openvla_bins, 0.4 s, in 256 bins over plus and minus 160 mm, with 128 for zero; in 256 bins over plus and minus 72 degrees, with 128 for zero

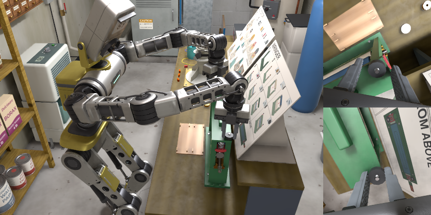R 237 94 1075, 3 82 57, 96 12 -23, 27. L 230 -89 1342, 3 82 57, 76 -38 52, 50. Base. Camera 949, -3 -82 -57

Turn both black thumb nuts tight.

128 128 128 128 128 128 130 128 128 128 128 128 128 116 128 128 128
